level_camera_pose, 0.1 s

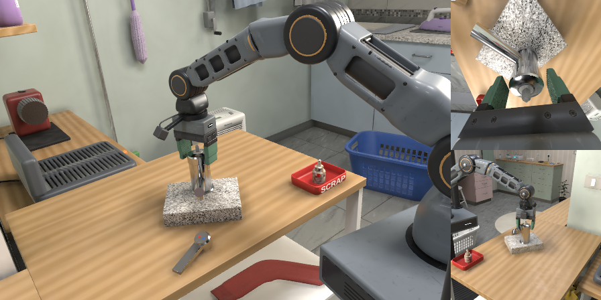R -103 407 871, 0 100 0, -83 0 55, 70. Camera 546, -3 42 91, 100 8 0
R474602468500600500417500555070

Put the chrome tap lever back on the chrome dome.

R474599468
